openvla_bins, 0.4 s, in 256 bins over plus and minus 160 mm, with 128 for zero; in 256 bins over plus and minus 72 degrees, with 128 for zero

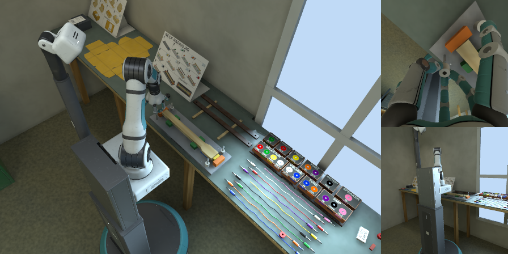R -205 -103 1777, -4 62 78, 57 65 -49, 20, tips 0 -18 146, 98 -32 140, 10 15 146, -10 14 147, -98 -32 140. Base. Camera 1446, 3 -62 -78

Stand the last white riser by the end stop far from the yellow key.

128 132 133 128 128 128 9 128 128 128 128 128 128 128 128 128 128 128 128 128 128 128 128 128 128
